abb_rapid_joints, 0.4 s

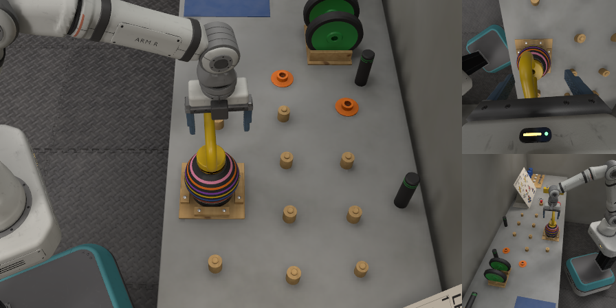R joints 14 18 102 0 60 98, 546 -121 1085, 1 -1 -100, 93 -37 1, 99. Torso joints 516. Camera 256 -772 2041, 24 50 -83, 90 -43 0
MoveAbsJ [13.9,17.7,101.6,-0.3,60.3,97.8], vmax, fine, tool0;
g_MoveTo 99.2;
Set_torso [516.0];

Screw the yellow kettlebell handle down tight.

MoveAbsJ [11.1,23.1,93.6,-0.3,63.0,87.4], vmax, fine, tool0;
g_MoveTo 109.7;
